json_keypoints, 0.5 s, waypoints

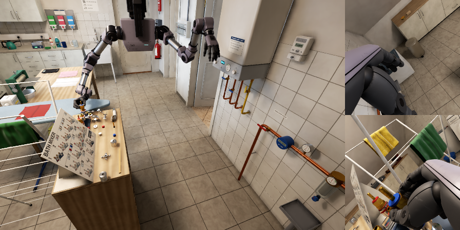R 367 -535 114, 90 40 -16, 42 -91 7, 25, tips 19 26 124, 22 65 125, 5 68 125, -12 43 56, -28 40 51. L 593 425 530, 0 0 -100, -100 0 0, 96, tips 15 12 123, 26 -105 124, 5 -106 125, -16 -106 122, -40 -102 103. Base. Camera 1658 -108 831, -80 22 -57, 25 97 3
{"right": {"points": [258.5, -583.1, 133.9, 357.2, -514.3, 112.8, 376.1, -555.3, 115.9], "thumb": [18.7, 26.3, 124.3], "index": [22.1, 65.4, 125.5], "middle": [5.0, 67.6, 125.4], "ring": [-11.8, 42.7, 56.1], "little": [-27.7, 40.1, 50.7]}, "left": {"points": [592.8, 424.6, 650.0, 534.8, 424.5, 530.0, 650.8, 424.5, 530.0], "thumb": [15.0, 12.0, 123.1], "index": [25.9, -105.4, 124.4], "middle": [5.0, -106.2, 125.3], "ring": [-16.1, -106.3, 121.7], "little": [-39.7, -102.0, 103.2]}, "base": [0.0, 0.0, 0.000]}

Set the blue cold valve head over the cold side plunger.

{"right": {"points": [260.2, -583.2, 131.3, 362.0, -521.4, 110.2, 374.4, -548.4, 112.2], "thumb": [18.5, 48.7, 117.4], "index": [21.1, 53.5, 121.6], "middle": [5.0, 56.4, 121.6], "ring": [-11.7, 42.8, 56.1], "little": [-27.4, 39.7, 51.1]}, "left": {"points": [592.4, 424.5, 649.5, 534.4, 424.4, 529.5, 650.4, 424.5, 529.5], "thumb": [15.0, 11.9, 123.1]}, "base": [0.4, 0.2, 0.000]}
